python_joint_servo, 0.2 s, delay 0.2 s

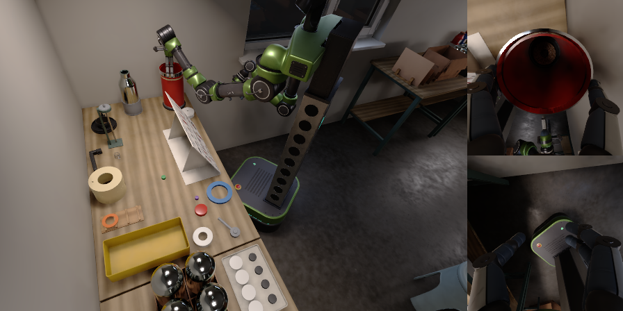R joints 1 -8 134 32 -98 137, 411 -170 37, 0 0 -100, -59 -81 0, 64, tips 0 -41 146, 12 40 147, -12 40 147. L joints -5 53 79 30 -102 145, 722 106 256, 0 -1 -100, 58 -82 1, 126, tips 0 78 144, 12 -78 144, -12 -78 144. Torso joints 447. Base. Camera -206 1133 1041, 27 -62 -74, -86 -50 11
right.servo_j([0.020, -0.136, 2.331, 0.562, -1.718, 2.400])
right.gripper.move(0.064)
right.move_thumb(0.000, -0.041, 0.146)
right.move_index(0.012, 0.040, 0.147)
right.move_middle(-0.012, 0.040, 0.147)
left.servo_j([-0.093, 0.933, 1.385, 0.528, -1.779, 2.537])
left.gripper.move(0.126)
left.move_thumb(0.000, 0.078, 0.144)
left.move_index(0.012, -0.078, 0.144)
left.move_middle(-0.012, -0.078, 0.144)
torso.move(0.447)
base.move(0.000, 0.000, 0.000)

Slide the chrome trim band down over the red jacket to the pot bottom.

left.servo_j([-0.092, 0.915, 1.383, 0.527, -1.764, 2.527])
left.gripper.move(0.124)
left.move_thumb(0.000, 0.067, 0.148)
left.move_index(0.012, -0.070, 0.148)
left.move_middle(-0.012, -0.071, 0.147)
